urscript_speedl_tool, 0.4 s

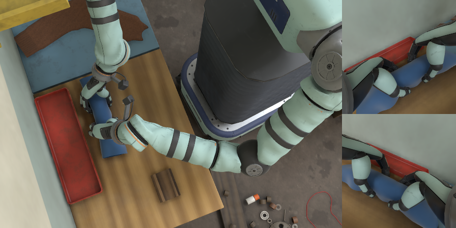R -201 1157 267, 20 90 -39, -95 8 -31, 36, tips 12 14 105, 18 65 106, 4 60 104. L -186 1157 222, -7 90 43, 95 -8 31, 38, tips 13 -13 104, 17 -64 105, 4 -62 105. Base. Camera 1174, 0 98 21, 100 0 0

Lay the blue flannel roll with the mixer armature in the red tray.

speedl(in_tool([0.044, 0.003, -0.077, 0.00, 0.00, 0.00]), a=5) # right
rq_move(190) # right
set_thumb([0.000, -0.002, 0.002]) # right
set_index([0.000, 0.000, 0.000]) # right
set_middle([0.000, 0.000, 0.000]) # right
speedl(in_tool([0.034, -0.004, -0.082, 0.00, 0.00, 0.00]), a=5) # left
rq_move(184) # left
set_thumb([-0.001, 0.002, 0.001]) # left
set_index([0.000, 0.000, 0.000]) # left
set_middle([0.000, 0.000, 0.000]) # left
set_base([0.000, 0.000, 0.000])
